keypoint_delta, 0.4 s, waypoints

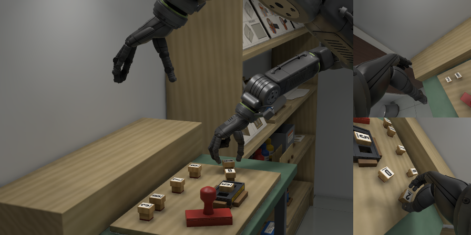R 124 449 1348, 0 100 0, -99 0 -15, 41, tips 12 11 105, 20 65 105, 5 65 105, -8 34 55, -18 32 50. L -61 167 999, 0 100 0, 97 0 -25, 81, tips 13 10 103, 18 -89 104, 3 -90 105, -11 -90 102, -24 -88 86. Base. Camera 506, -1 24 97, 100 3 0

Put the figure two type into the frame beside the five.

R501507500485500499512499502t500507500i500492500m501492500r500500498l501500499 L500500499500500501500500501 B500500500
